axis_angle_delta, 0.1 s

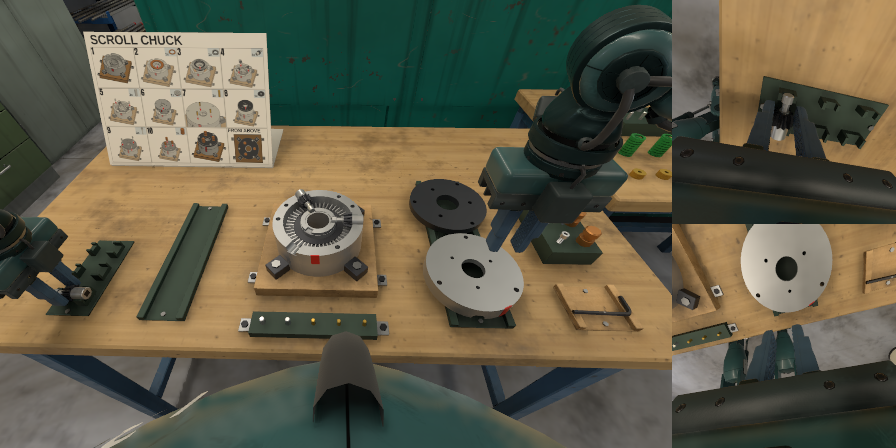R 358 -206 1040, 0 0 -100, -2 -100 0, 20. L 357 460 890, 1 0 -100, 100 1 1, 24. Base. Head 2 47. Camera 109 2 1331, 68 2 -73, 3 -100 0

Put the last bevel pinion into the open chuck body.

right rotation: 0.89 -0.41 -0.20 0.1
left position: 0.0 0.0 0.3; gripper: 0.0
